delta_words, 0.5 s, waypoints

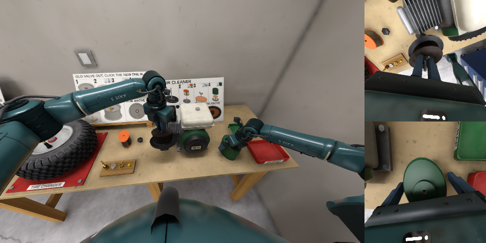R 258 538 406, -11 94 31, 94 0 35, 110. L -89 372 366, 0 100 1, 85 1 -53, 13. Base. Head -5 42. Camera 591, 0 67 74, 100 0 0

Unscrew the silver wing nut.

R left 2 up 92 away 1 ccw 1 tipright 1 L right 0 ccw 65 tipright 1 close 13 B500500500
